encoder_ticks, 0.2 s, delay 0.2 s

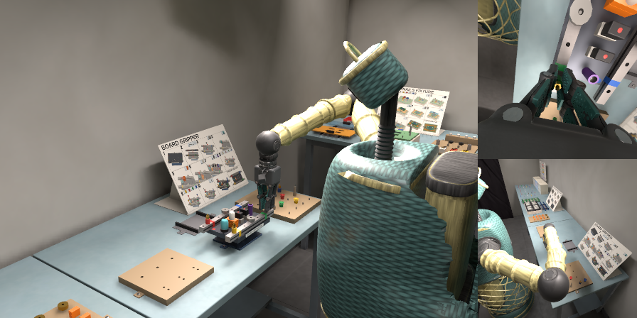R joints 121 55 66 137 -77 -79 -11, 495 -179 91, 0 0 -100, 100 -3 0, 11. Torso joints 576. Base. Camera -265 1153 783, 52 -79 -32, -83 -55 0
3421,2679,2798,3612,1172,1149,1924,11,576,0,0,2048

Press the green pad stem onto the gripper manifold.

3414,2678,2790,3614,1158,1158,1927,0,576,0,0,2048
